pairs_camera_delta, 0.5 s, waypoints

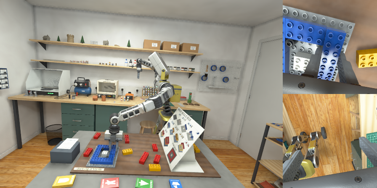R -41 -214 1653, -7 98 18, -7 -19 98, 110. L -182 360 837, -7 98 18, 100 7 5, 30. Base. Camera 1379, 7 -98 -18

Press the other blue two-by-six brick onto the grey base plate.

R: position x=+0 y=+0 z=+0 | L: position x=-2 y=+16 z=+3 grip=-30 | base forward=+0 left=+0 turn_left=+0.0
